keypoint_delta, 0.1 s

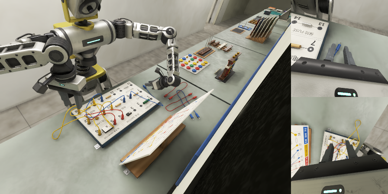R -221 425 401, 0 100 0, -98 0 21, 38. L 87 617 817, -61 57 55, 67 0 74, 27. Base. Camera 1470, 7 67 74, 99 -11 0

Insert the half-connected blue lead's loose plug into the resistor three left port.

R500500500 L490519504504500502502500504 B500500500
